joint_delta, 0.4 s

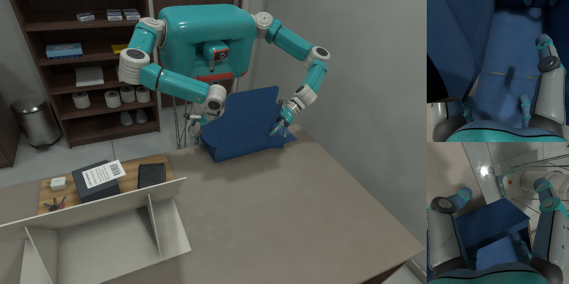R joints 84 43 -85 89 105 -84 -58, 436 -163 864, -28 -1 -96, -45 89 12, 81, tips 0 -55 123, 70 0 123, 0 39 123, -39 0 124. L joints 60 48 -65 89 -69 41 -94, 516 77 873, 12 -78 -61, -63 -53 56, 126, tips 0 73 123, 61 0 124, 0 -76 122, -69 0 123. Torso joints 412. Base. Camera 1187 -490 1531, -68 33 -65, 39 92 6

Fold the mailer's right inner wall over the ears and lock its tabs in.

R505529505561414552436522t500500500i496500500m500522499r486500499 L486491504486509504476499t500500500i497500501m501498499r492501497 B500500500
